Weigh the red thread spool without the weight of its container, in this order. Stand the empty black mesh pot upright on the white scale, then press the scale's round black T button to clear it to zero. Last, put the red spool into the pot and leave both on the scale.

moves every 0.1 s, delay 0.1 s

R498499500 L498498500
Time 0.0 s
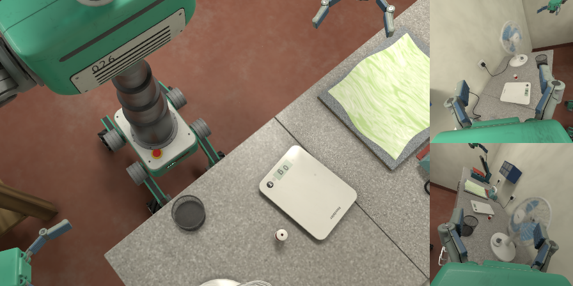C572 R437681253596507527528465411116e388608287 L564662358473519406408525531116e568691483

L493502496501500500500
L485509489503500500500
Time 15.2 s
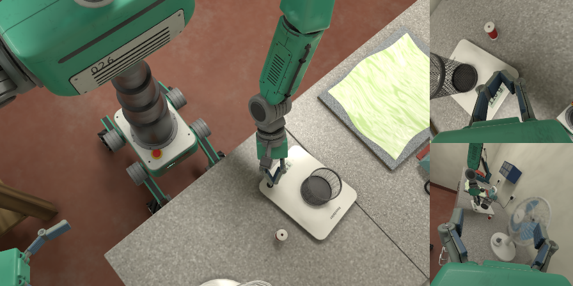C572 R436681253596507527528465411116e388607287 L537745303512579440401512496000e539624370

hold
L501487495500499501540
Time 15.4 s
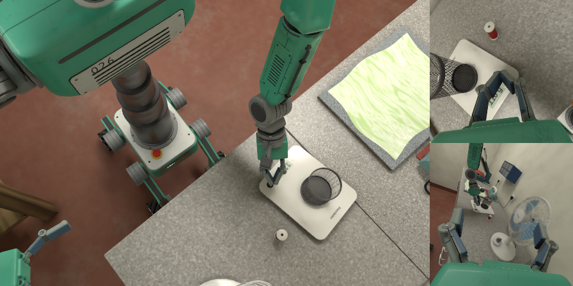C572 R436681253596507527528465411116e388607287 L537745303512579440401512496000e539624370

L503476488500498502540
L505465478500497503540
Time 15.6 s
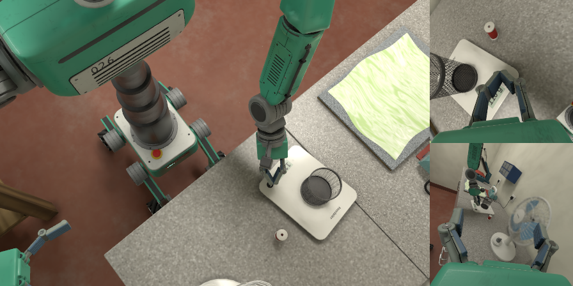C572 R436681253596507527528465411116e388607287 L537743302512579440401511496000e538624371

L507463472500496504540
L509469463500496505537
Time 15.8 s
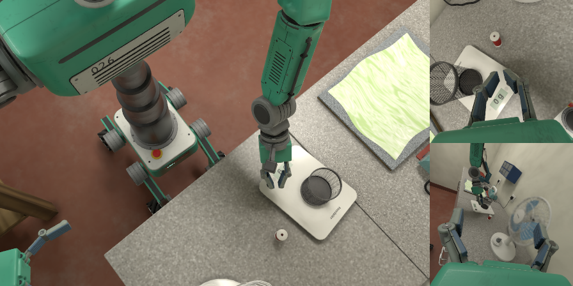C572 R436681253596507527528465411116e388607287 L538737298511579440401510494023e535620372

L510483459501496505500
L509504462501496505500
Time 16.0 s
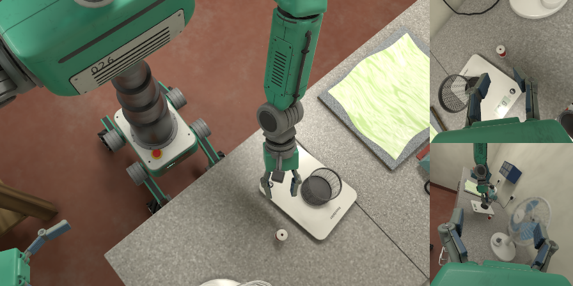C572 R436681253596507527528465411116e388607287 L539730291511580440401506491056e531617372

L508519469500497504500
L505524480
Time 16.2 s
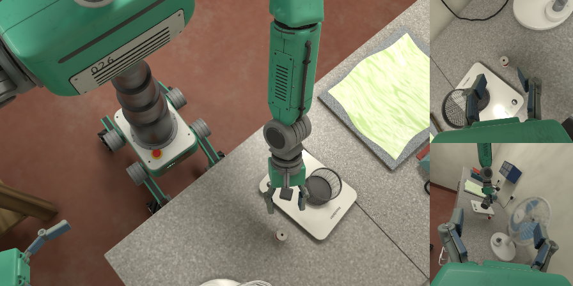C572 R436681253596507527528465411116e388607287 L541730282509581442401503488060e528620367

L504520489499499501500
L502510497
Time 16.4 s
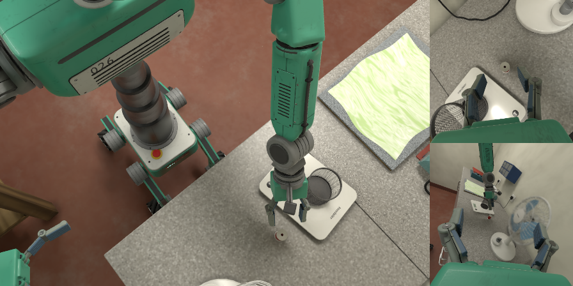C572 R436681252596507527528465411116e388607287 L542735277508581442401501487060e530626363

L500503501
hold
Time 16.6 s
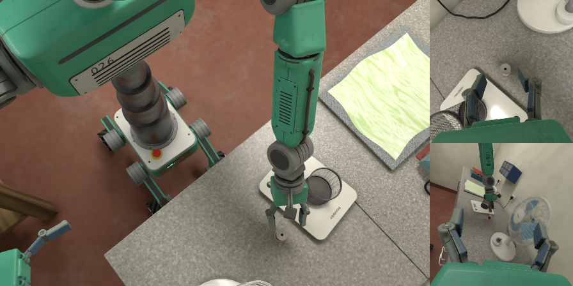C572 R436681253596507527528465411116e388607287 L543738275508581442401500486060e531629361

hold
L498508494
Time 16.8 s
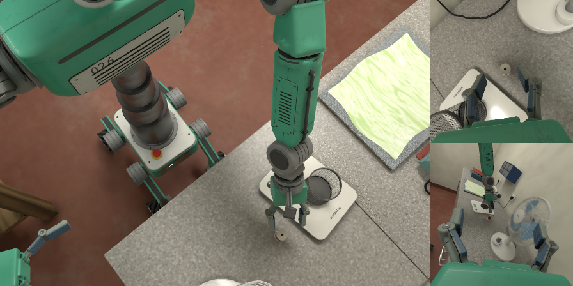C572 R436681253596507527528465411116e388607287 L543739275508581442401500486060e531629361

L496518487
L496525484
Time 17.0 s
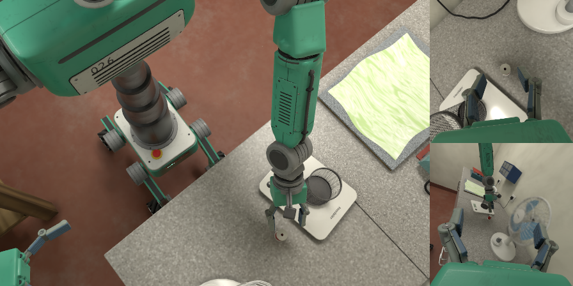C572 R436681253596507527528465411116e388607287 L543739274508581441401500486060e531630360

L498523486
L499518492
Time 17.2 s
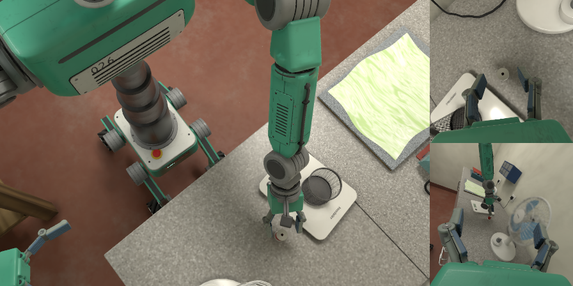C572 R436681253596507527528465411116e388607287 L542745271508581442401500486060e530635356

L500512496
L501506499
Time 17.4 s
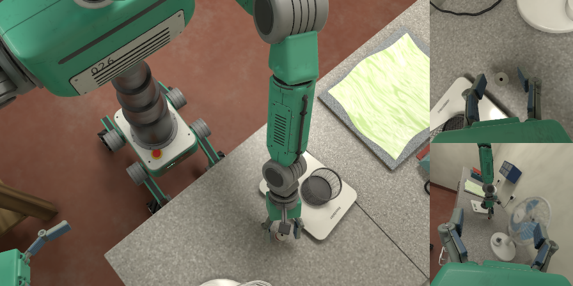C572 R436681252596507527528465411116e388607287 L541749268508581442401500486060e530639354

hold
hold
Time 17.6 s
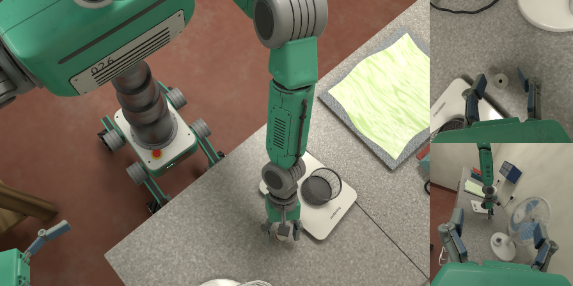C572 R436681253596507527528465411116e388607287 L541751268508581442401500486060e530641353

hold
L500498502500500500460
L500498502500500500460
L500498502500500500460
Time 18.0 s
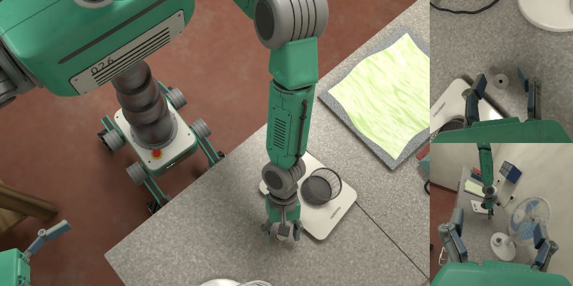C572 R436681253596507527528465411116e388607287 L541751268508581442401500486060e531641353

hold
L500498501500500500460
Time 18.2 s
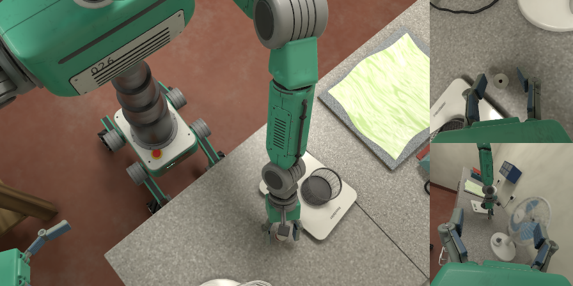C572 R436681253596507527528465411116e388607287 L541751268508581442401500486051e530641353

L500499501500500500473
L500497501
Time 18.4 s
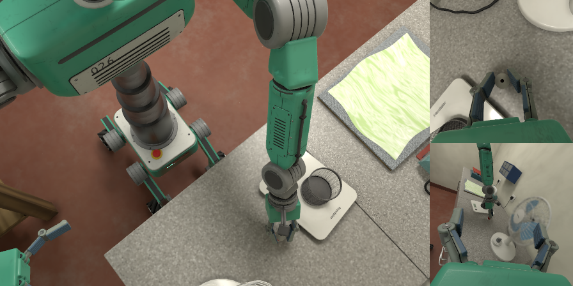C572 R436681253596507527528465411116e388607287 L541751268508581442401500486025e530641353

L501487502
L502474503
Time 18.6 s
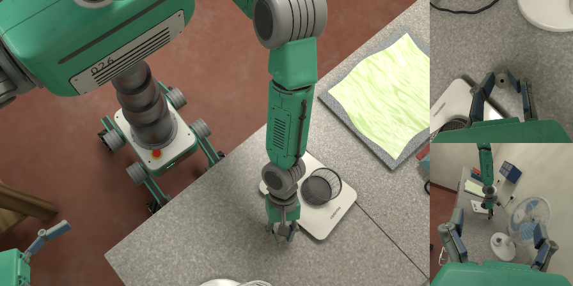C572 R436681253596507527528465411116e388607287 L541751268508581442401500486025e530641353

L504461506500498500500
L507455510500496500500
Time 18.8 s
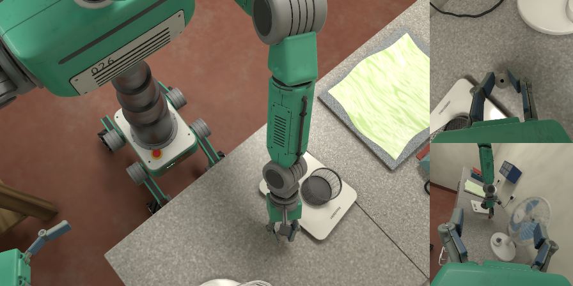C572 R436681253596507527528465411116e388607287 L542747268508581442401500486025e529637354

L512454516500495500500
L518458522500496500500
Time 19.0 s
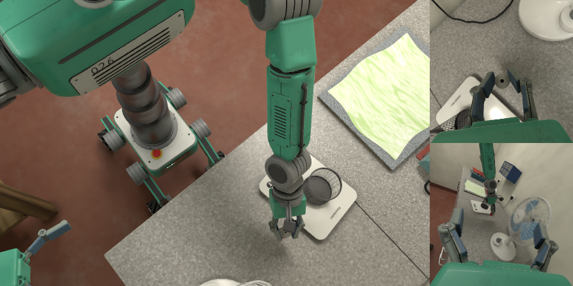C572 R436681253596507527528465411116e388607287 L543738269510581442401500483025e526631358

L523464527500496500500
L527470531500495500500
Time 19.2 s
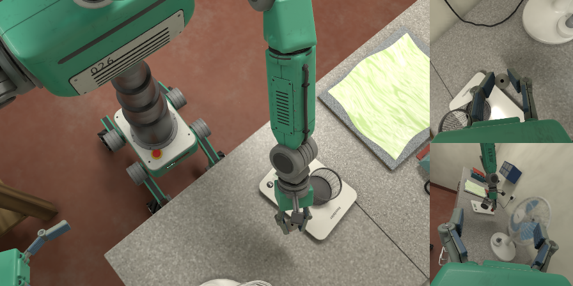C572 R436681253596507527528465411116e388607287 L546729273512581442402501480025e524624362

L529475534500495500500
L530480535500496500500
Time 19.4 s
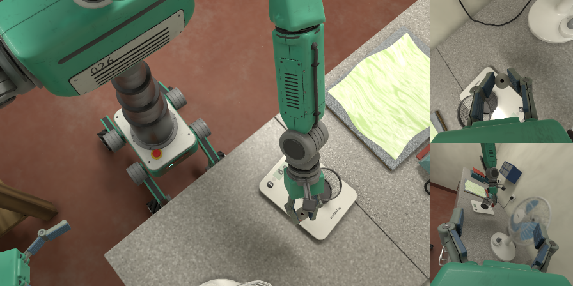C572 R436681253596507527528465411116e388607287 L551723279514581442403500477025e526618368

L529486534500497501500
L527493531500497500500
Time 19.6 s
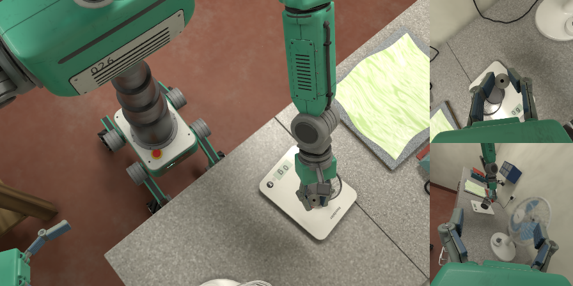C572 R436681253596507527528465411116e388607287 L557719286516580443403500474025e529615374

L521499525
L514501517501499500500
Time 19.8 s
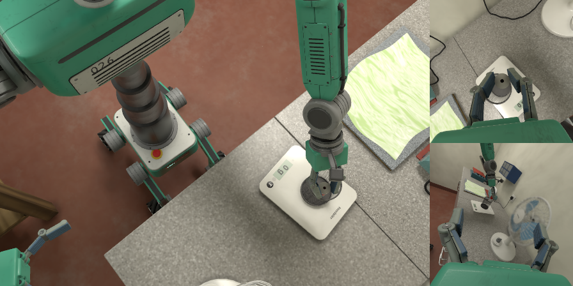C572 R436681253596507527528465411116e388607287 L563717293516580443404500472025e533613380

L507501509
hold
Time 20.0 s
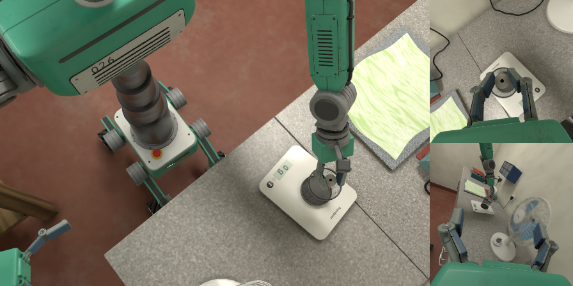C572 R436681253596507527528465411116e388607287 L566718296517581443404500472025e535612382

L499499501
hold
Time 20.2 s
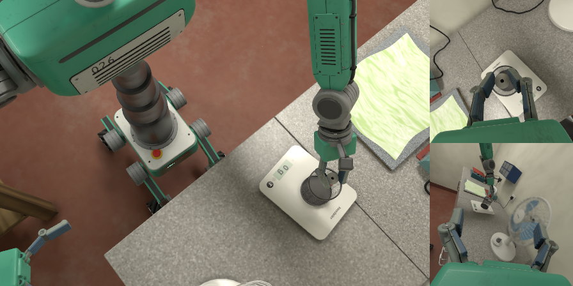C572 R436681253596507527528465411116e388607287 L567718297517581444404500471025e535612382

hold
hold
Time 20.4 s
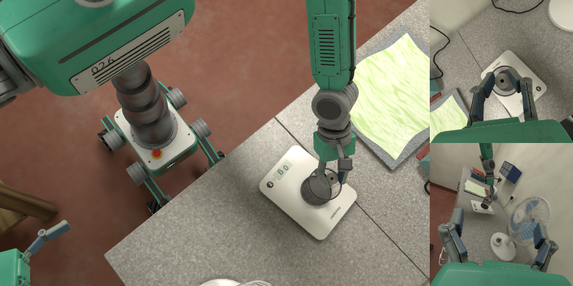C572 R436681253596507527528465411116e388608287 L567718297517581444404500471025e535612382

L500508502
L500519502
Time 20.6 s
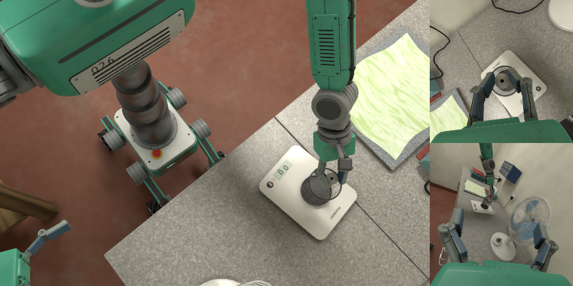C572 R436681253596507527528465411116e388608287 L567718297517581444404500471025e535612382

L501527502499500500500
L501529502
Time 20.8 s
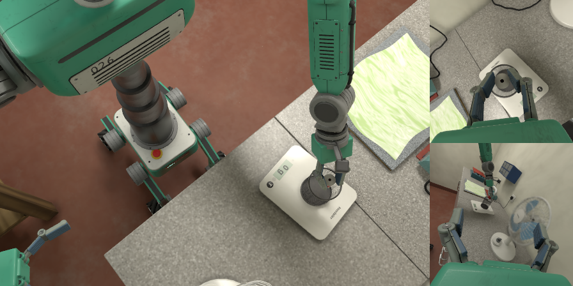C572 R436681253596507527528465411116e388607287 L566723297517581444404500472025e538614381

L501525502
L500520502
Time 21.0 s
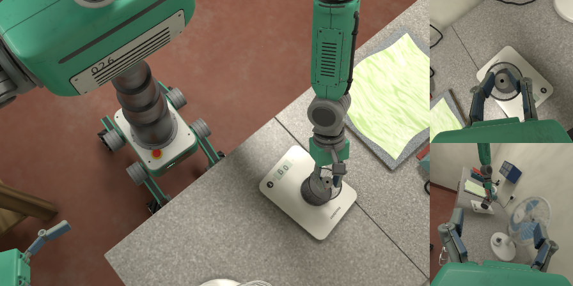C572 R436681253596507527528465411116e388607287 L567730297517581443404500472025e542618380

L500514502
L499509501
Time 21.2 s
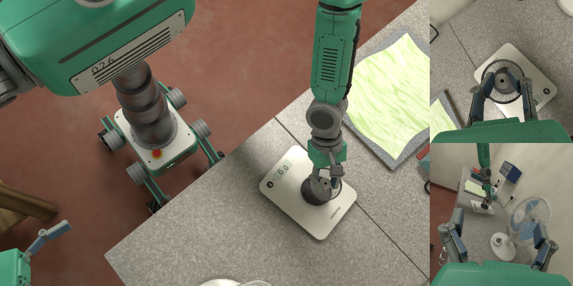C572 R436681253596507527528465411116e388607287 L567734297517581443404500471025e545622379

L500504501
hold
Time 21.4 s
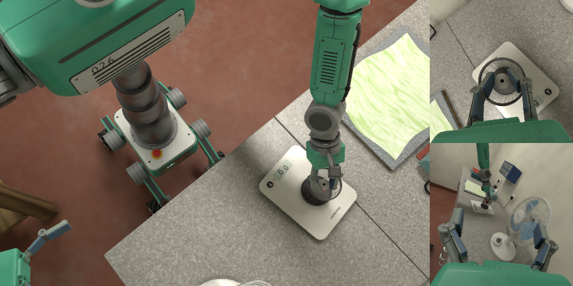C572 R436681253596507527528465411116e388607287 L567735297517581443404500471025e547623379

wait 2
L500499502500500500510
L500499502500500500505
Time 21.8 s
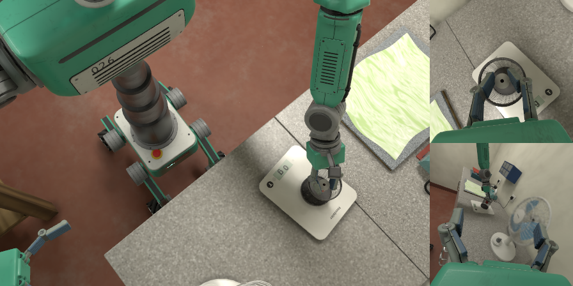C572 R436681253596507527528465411116e388607287 L567736297517581443404500471025e547624378

hold
hold
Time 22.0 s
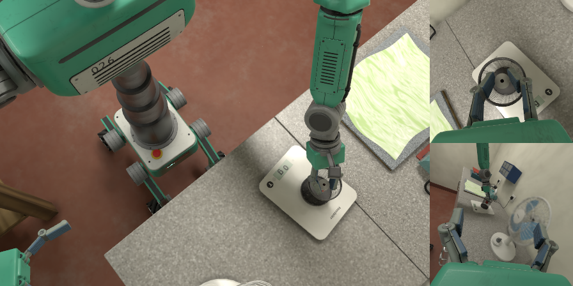C572 R436681253596507527528465411116e388607287 L567736297517581443404500471025e547624378

hold
hold
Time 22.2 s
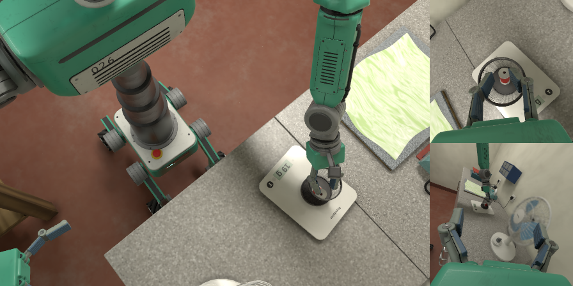C572 R436681253596507527528465411116e388607287 L567736297517581443404500471031e547624378

L500494501
L500485501
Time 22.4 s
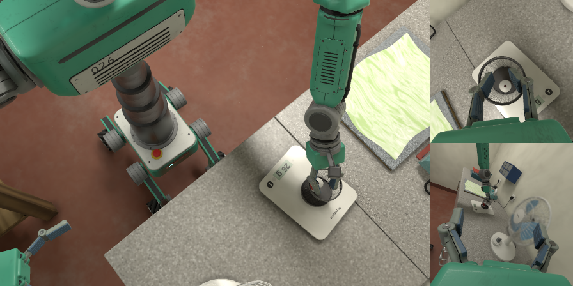C572 R436681253596507527528465411116e388607287 L567736297517581443404500471031e547624378

L500474501
L499466502
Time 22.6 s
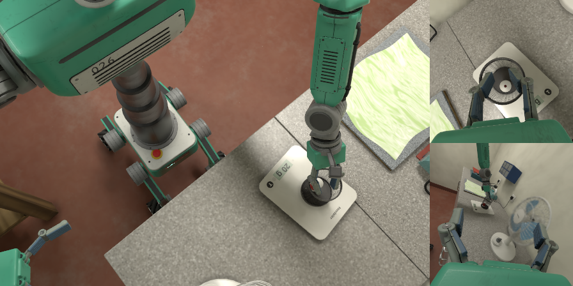C572 R436681253596507527528465411116e388607287 L567733297517581443404500471031e546622379

L499470502
L500483502
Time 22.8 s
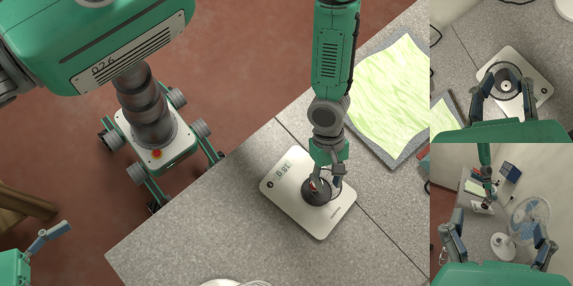C572 R436681253596507527528465411116e388607287 L567727297517581443404500471031e542618381

hold
hold
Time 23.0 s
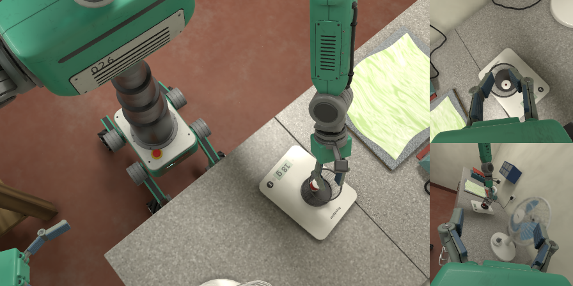C572 R436681253596507527528465411116e388607287 L566723297517581443404500471030e539615382

hold
hold
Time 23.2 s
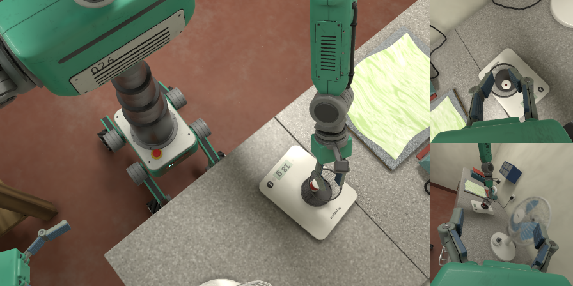C572 R436681253596507527528465411116e388607287 L567723297517581443404500471031e539615382

L497494511500500500540
L494489521500500500540
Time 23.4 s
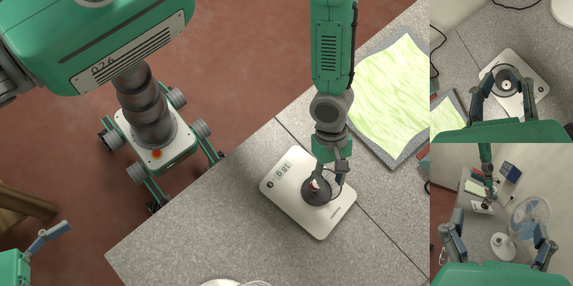C572 R436681253596507527528465411116e388607287 L567723297517581443404500471031e539615382

L492484530500500500540
L491483533500500500540
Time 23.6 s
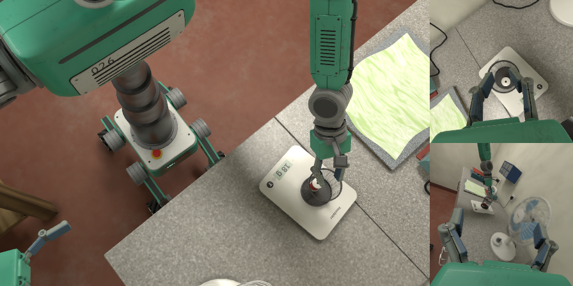C572 R436681252596507527528465411116e388607287 L566721300517581443404500471031e539613385

L492484533500500500540
L492486530500500500540
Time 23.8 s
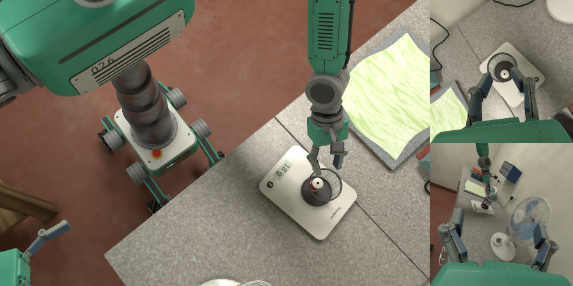C572 R436681253596507527528465411116e388607287 L564718307517581443404500471048e538609391

L494488524500500500540
L495491517500500500540
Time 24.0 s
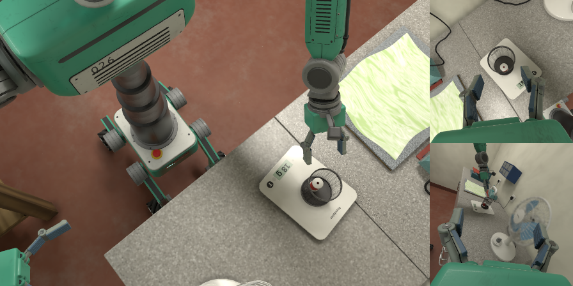C572 R436681253596507527528465411116e388607287 L562715313517580443404500471071e537606397

L498495509500500501540
L499498504500500501526
